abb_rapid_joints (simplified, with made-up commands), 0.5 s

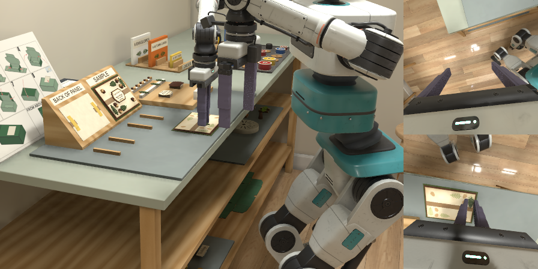R joints 104 22 -107 104 -80 76 -74, 411 -54 48, 0 0 -100, 45 89 0, 18. L joints 120 67 -97 107 -73 106 6, 400 345 206, 0 0 -100, -57 -82 0, 126. Torso joints 286. Base. Camera 671 1548 626, -15 -92 -36, -99 15 2
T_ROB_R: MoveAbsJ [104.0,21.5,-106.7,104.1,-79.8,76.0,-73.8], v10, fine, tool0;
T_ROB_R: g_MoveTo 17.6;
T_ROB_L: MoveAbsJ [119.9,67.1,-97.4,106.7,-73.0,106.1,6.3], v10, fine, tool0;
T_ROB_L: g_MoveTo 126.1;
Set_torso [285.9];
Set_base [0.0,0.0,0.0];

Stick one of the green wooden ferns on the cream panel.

T_ROB_R: MoveAbsJ [102.9,21.6,-107.5,104.4,-81.2,74.9,-73.2], v30, fine, tool0;
T_ROB_R: g_MoveTo 11.6;
